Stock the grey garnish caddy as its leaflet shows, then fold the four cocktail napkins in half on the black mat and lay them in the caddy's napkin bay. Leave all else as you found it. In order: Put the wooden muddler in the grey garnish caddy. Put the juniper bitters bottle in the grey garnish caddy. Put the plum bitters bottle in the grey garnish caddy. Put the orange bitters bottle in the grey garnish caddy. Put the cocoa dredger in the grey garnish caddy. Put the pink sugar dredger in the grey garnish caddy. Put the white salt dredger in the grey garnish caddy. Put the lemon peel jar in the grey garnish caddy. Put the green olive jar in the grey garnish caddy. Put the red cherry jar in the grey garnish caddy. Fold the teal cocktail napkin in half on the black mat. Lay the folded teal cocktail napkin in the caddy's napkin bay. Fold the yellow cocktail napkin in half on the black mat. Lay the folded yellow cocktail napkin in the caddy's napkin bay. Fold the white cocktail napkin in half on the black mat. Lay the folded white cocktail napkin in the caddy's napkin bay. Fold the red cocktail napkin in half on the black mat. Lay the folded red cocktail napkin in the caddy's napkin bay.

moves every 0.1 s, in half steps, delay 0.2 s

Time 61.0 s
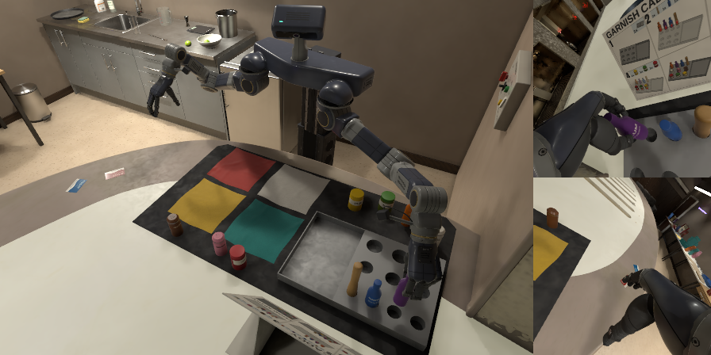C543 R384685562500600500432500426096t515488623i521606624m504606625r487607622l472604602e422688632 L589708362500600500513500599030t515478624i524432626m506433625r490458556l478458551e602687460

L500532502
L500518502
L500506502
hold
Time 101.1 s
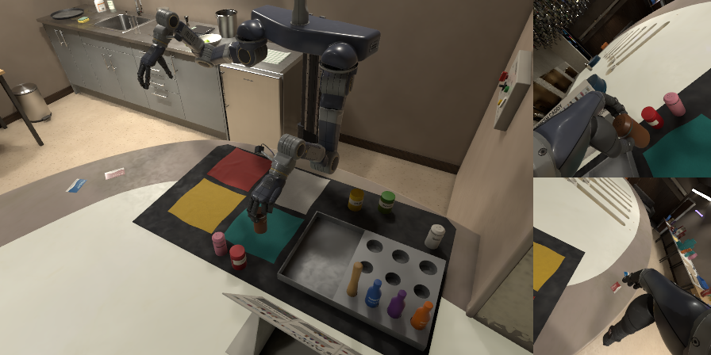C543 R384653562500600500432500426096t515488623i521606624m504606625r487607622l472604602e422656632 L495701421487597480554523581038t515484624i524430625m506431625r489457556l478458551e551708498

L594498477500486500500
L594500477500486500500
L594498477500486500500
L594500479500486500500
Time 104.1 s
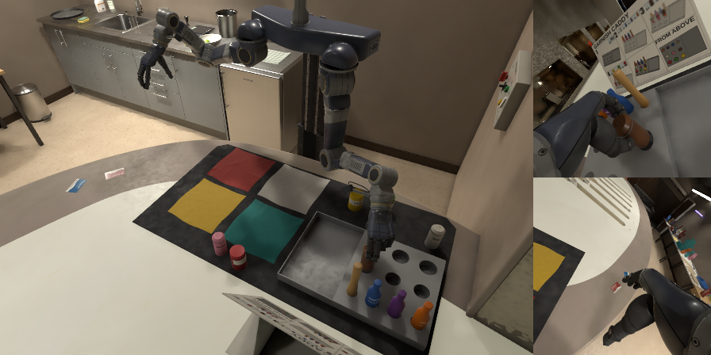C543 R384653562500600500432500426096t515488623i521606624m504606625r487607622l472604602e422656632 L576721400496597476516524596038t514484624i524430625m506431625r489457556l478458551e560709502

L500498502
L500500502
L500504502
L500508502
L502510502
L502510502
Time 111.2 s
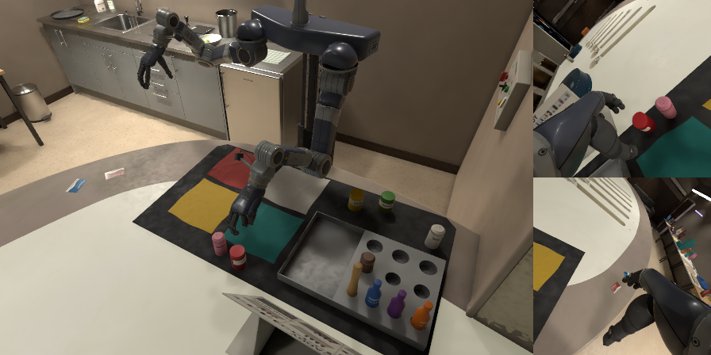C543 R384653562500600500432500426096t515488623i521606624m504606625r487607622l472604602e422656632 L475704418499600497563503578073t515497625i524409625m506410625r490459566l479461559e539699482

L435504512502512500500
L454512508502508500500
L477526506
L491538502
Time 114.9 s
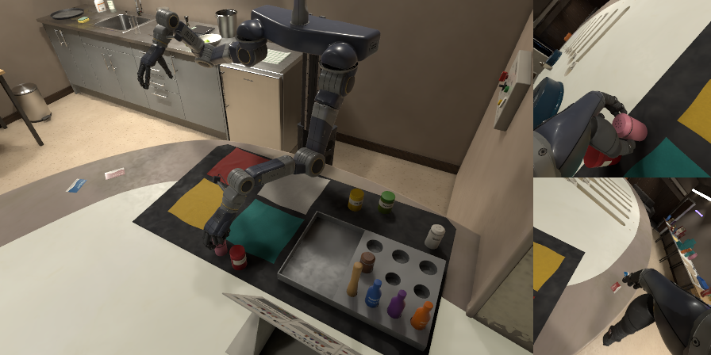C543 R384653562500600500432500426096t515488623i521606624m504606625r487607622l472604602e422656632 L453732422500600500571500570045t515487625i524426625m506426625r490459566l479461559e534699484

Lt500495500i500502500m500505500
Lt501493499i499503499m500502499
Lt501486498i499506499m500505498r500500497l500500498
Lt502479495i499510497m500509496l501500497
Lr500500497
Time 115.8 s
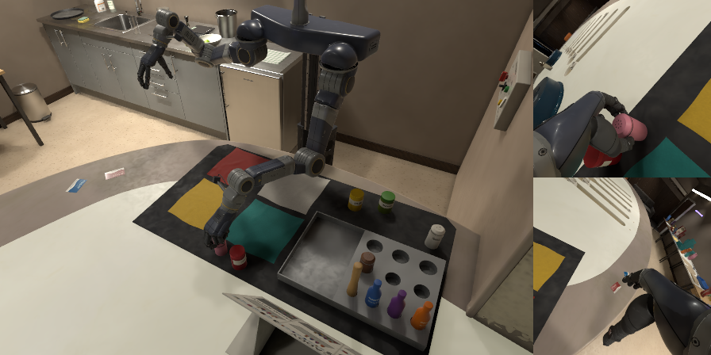C543 R384653562500600500432500426096t515488623i521606624m504606625r487607622l472604602e423656632 L453732422500600500571500570037t515482624i524430625m506430625r490460562l479460555e534699484

hold
L504490501t502479496r500499497l500499498
L504474501
L502452498
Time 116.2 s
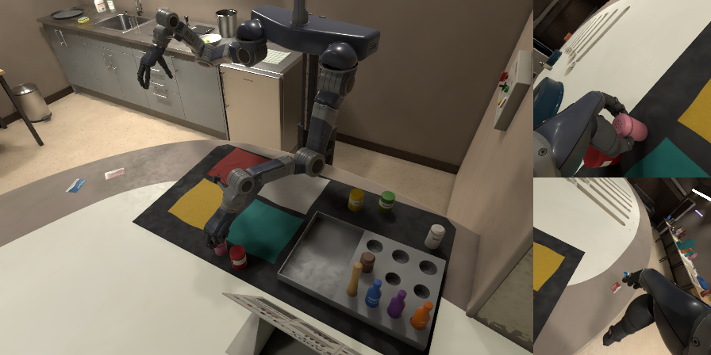C543 R384653562500600500432500426096t515488623i521606624m504606625r487607622l472604602e423656632 L453732422500600500571500570037t515482624i524430625m506430625r490460559l479460553e534699484

L502432498r500499499l500499499
L502420500
L504418501
L510420500i498511498r499499499
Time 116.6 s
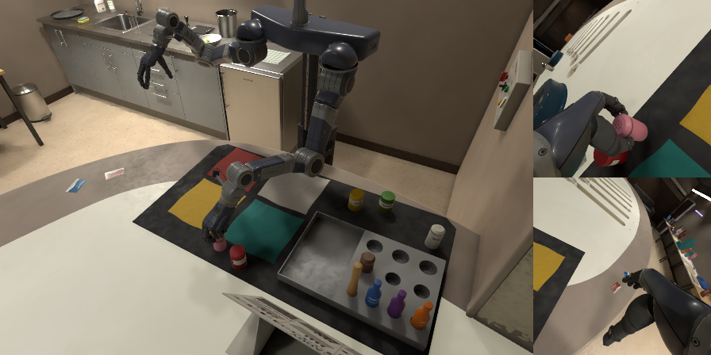C543 R384653562500600500432500426096t515488623i521606624m504606625r487607622l472604602e423656632 L453721422500600500571500570037t515482624i524430625m506431625r490458557l478459551e532696481

L521424498
L542436494500498500500
L569460491500492500500
L590478488500486500500
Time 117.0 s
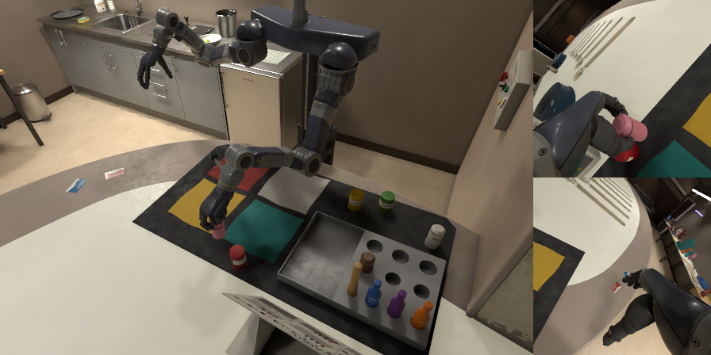C543 R384653562500600500432500426096t515488623i521606624m504606625r487607622l472604602e423656632 L455706422500600500571500570037t515482624i524430626m506431625r490458556l478458551e530693478

L600490486502484500500
L605494485502484500500
L605498485500486500500e543520510
L603498485500486500500e543518510
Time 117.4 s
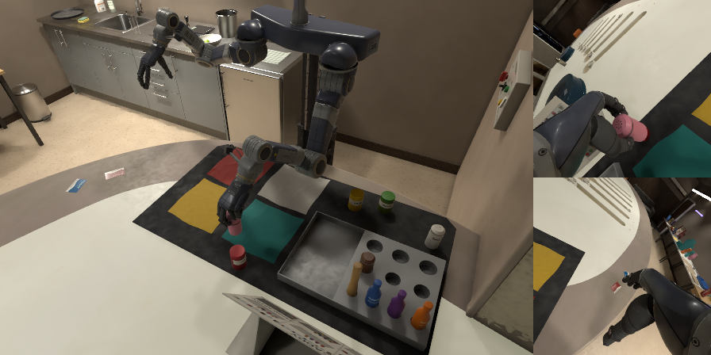C543 R384653562500600500432500426096t515488623i521606624m504606625r487607622l472604602e423656632 L475700419499600500564500577037t515482624i524430626m506431625r490457556l478458551e538697479

L602496487500486498500
L604496487500486498500
L604496487500486500500
L604496487500486500500
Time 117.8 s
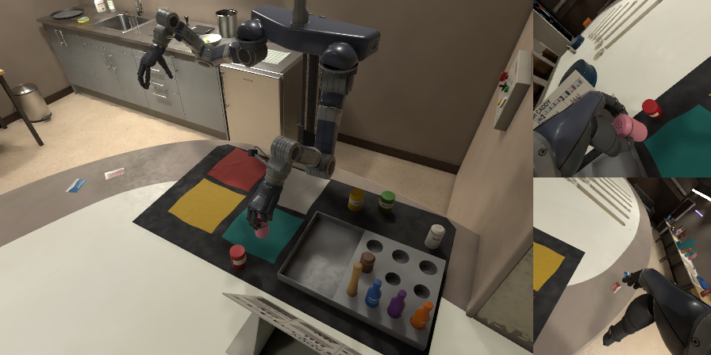C543 R384653562500600500432500426096t515488623i521606624m504606625r487607622l472604602e422656632 L494699416499600500556500583037t515482624i524430626m506431625r490457556l478458551e545700481

L604496487500486498500
L603496485500486500500
L603496485500486500500
L604496487500486500500
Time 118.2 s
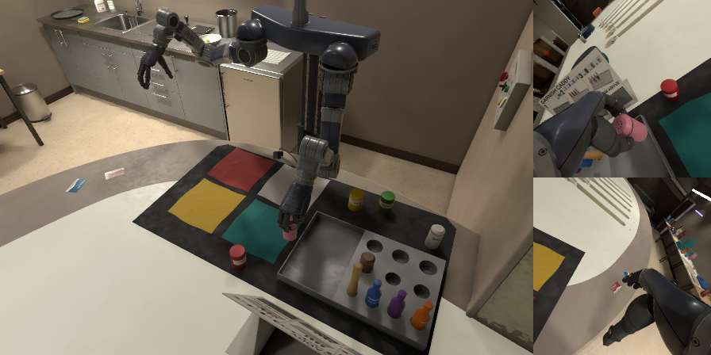C543 R384653562500600500432500426096t515488623i521606624m504606625r487607622l472604602e422656632 L520699412500600500546500589037t515482624i524430626m506431625r490457556l478458551e553703484

L602496487500486500500
L602496487500484498500
L603496485500482498500
L603496481500484500500t503478495
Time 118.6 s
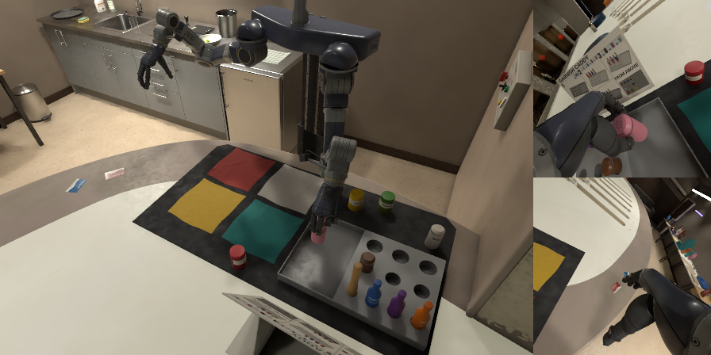C543 R384653562500600500432500426096t515488623i521606624m504606625r487607622l472604602e422656632 L539698409499600500537501593037t515482624i524430626m506431625r490457556l478458551e556703484

L600498476500486500500
L599500472500488500500
L598502467500490500500
L595502461500490500500
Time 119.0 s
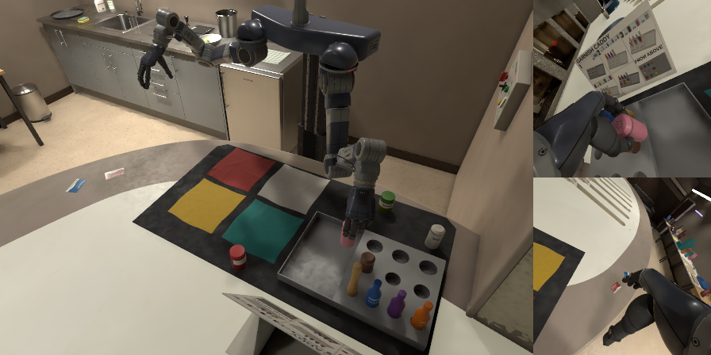C543 R384653562500600500432500426096t515488623i521606624m504606625r487607622l472604602e422656632 L561698405500600500526500597037t515482624i524430626m506431625r490457556l478458551e561701481

L591504458500490498500
L585506459498490498500
L574508463498490500500
L558518472
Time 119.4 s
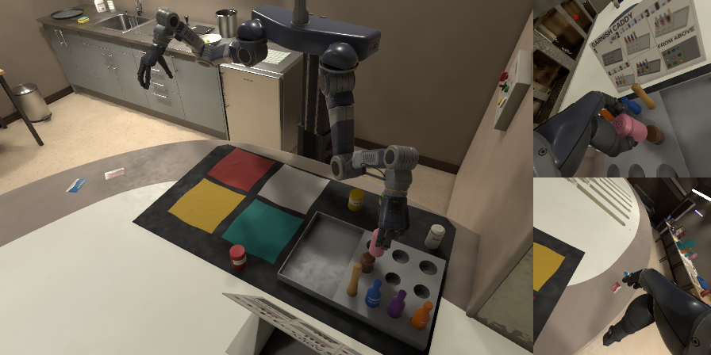C543 R384653562500600500432500426096t515488623i521606624m504606625r487607622l472604602e422656632 L581699396499600501518499598037t515482624i524430626m506431625r490457556l478458551e567697475

L536532484500496498500
L518544493
L506550499
L502552502498500500500
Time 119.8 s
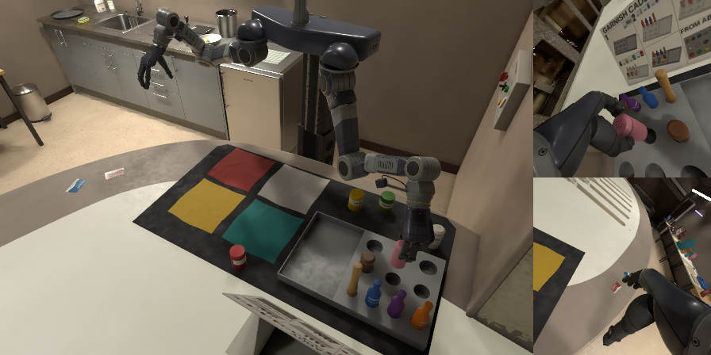C543 R384653562500600500432500426096t515488623i521606624m504606625r487607622l472604602e422656632 L595705389500600501513499599037t515482624i524430626m506431625r490457556l478458551e571694472

L500552502
L500548502
L500536502
L502522502
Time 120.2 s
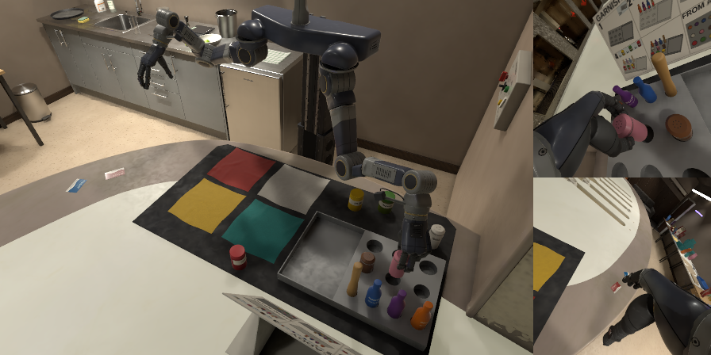C543 R384653562500600500432500426096t515488623i521606624m504606625r487607622l472604602e422656632 L595716389500600500513500599037t515482624i524430626m506431625r490457556l478458551e570697476

hold
hold
L500498502
hold
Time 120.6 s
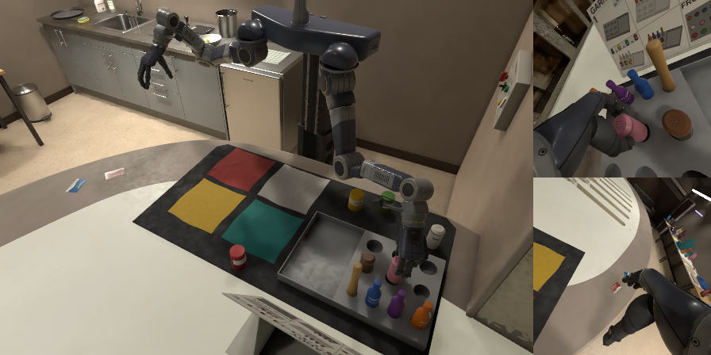C543 R384653562500600500432500426096t515488623i521606624m504606625r487607622l472604602e422656632 L595721389500600500513500599037t515482624i524430626m506431625r490457556l478458551e569698478

hold
L498500502
L498502502
L500506502
L502508502t501479496
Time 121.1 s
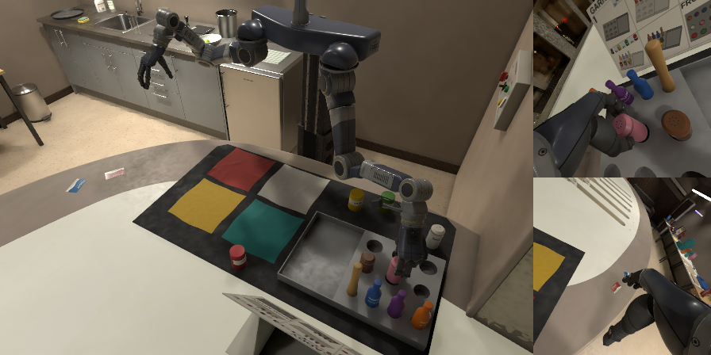C543 R384653562500600500432500426096t515488623i521606624m504606625r487607622l472604602e422656632 L594722389500600500513500599037t515482624i524430626m506431625r490457556l478458551e569698478

L502510502
L502510502
L500510502
L500510502
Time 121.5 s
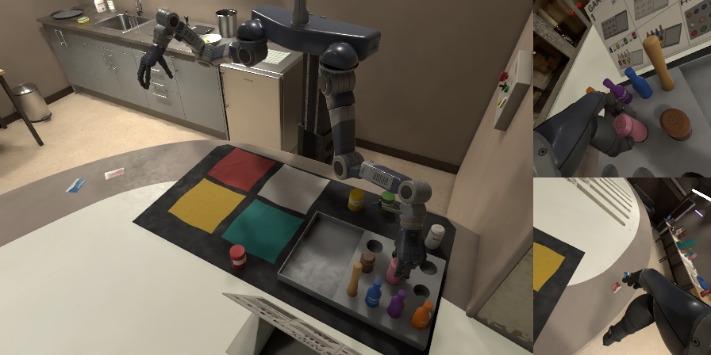C543 R384653562500600500432500426096t515488623i521606624m504606625r487607622l472604602e422656632 L594724389500600500513500599037t515482624i524430626m506431625r490457556l478458551e569699479

L500510502
L502508502
L502508502
L502510502
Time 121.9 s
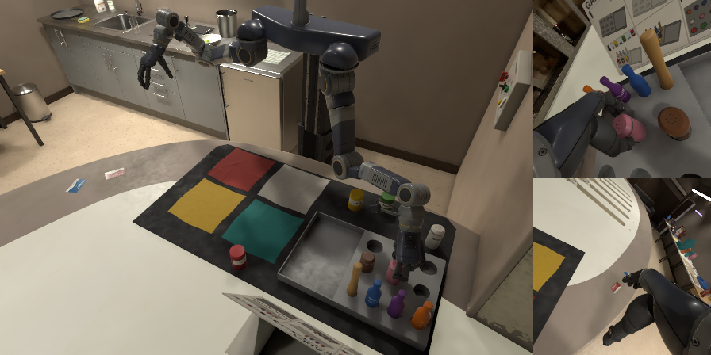C543 R384653562500600500432500426096t515488623i521606624m504606625r487607622l472604602e422656632 L594727389500600500513500599037t515482624i524430626m506431625r490457556l478458551e569699479

L502510502
L502508500
L502508500
L502508502
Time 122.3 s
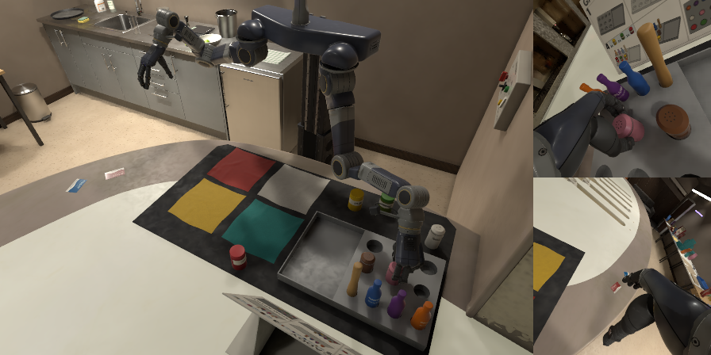C543 R384653562500600500432500426096t515488623i521606624m504606625r487607622l472604602e422656632 L594729389500600500513500599037t515482624i524430626m506431625r490457556l478458551e568700480

L500510502
L500508502
L499508504
L502498502
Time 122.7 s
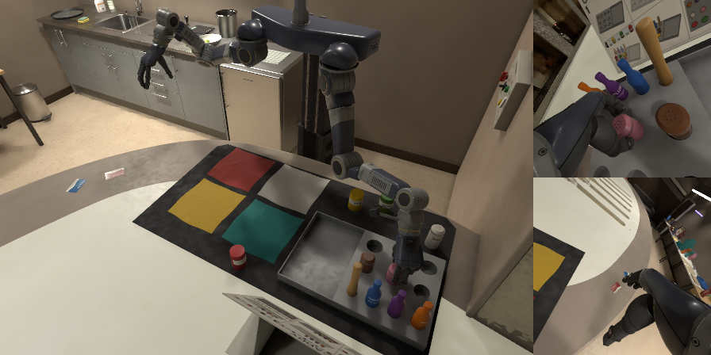C543 R384653562500600500432500426096t515488623i521606624m504606625r487607622l472604602e422656632 L594731389500600500513500599037t514482624i524431626m506431625r490457556l478458551e568700480

hold
L502500500
hold
hold
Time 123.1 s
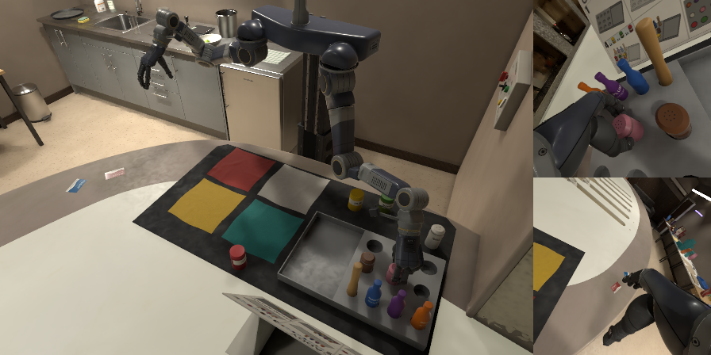C543 R384653562500600500432500426096t515488623i521606624m504606625r487607622l472604602e422656632 L595731389500600500513500599037t514483624i524431626m506431625r490457556l478458551e568700480

hold
L500500502t502488498i499506498m500506498
Lt500499500i500501500m500501500
Lt500501500i500499500m500499500
Lt500502500i500497500m500497500
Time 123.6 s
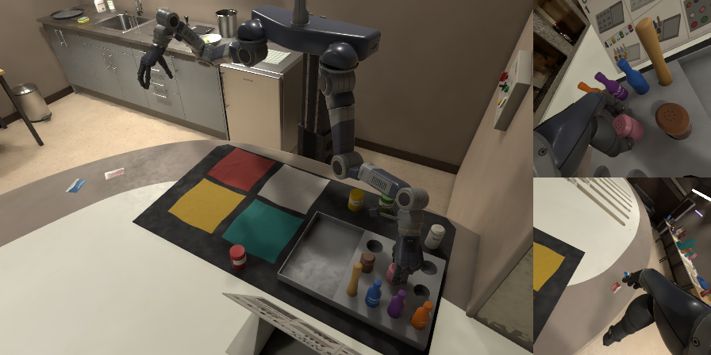C543 R384653562500600500432500426096t515488623i521606624m504606625r487607622l472604602e422656632 L594731389500600500513500599038t514483624i524430625m506431625r490457556l478458551e568700480

Lt500503500i500496500m500496500
Lt500506500i500491500m500491500r500501502l500501501
Lt501511500i500486500m500485500r500501504l501502503
Lt501506500m500488500l501502506
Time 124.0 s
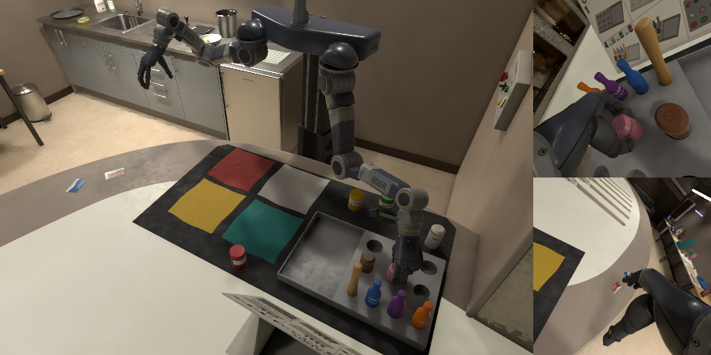C543 R384653562500600500432500426096t515488623i521606624m504606625r487607622l472604602e422656632 L594731389500600500513500599048t514487625i524425626m506425626r490458556l478459551e568700480

Lr500501506l500500504
Ll500500502
Lr500501505l500500502
Lr500500502
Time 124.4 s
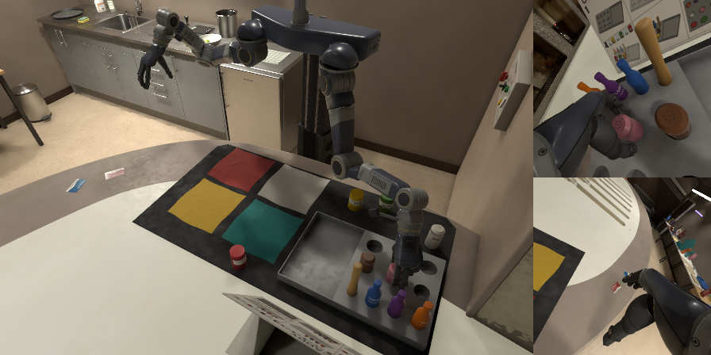C543 R384653562500600500432500426096t515488623i521606624m504606625r487607622l472604602e422656632 L594731389500600500513500599065t515494624i524414626m506413626r490459562l478460556e568700480

Lr500500502
Ll501500501
Ll501500501
hold
Ll500501501
hold
L499500504
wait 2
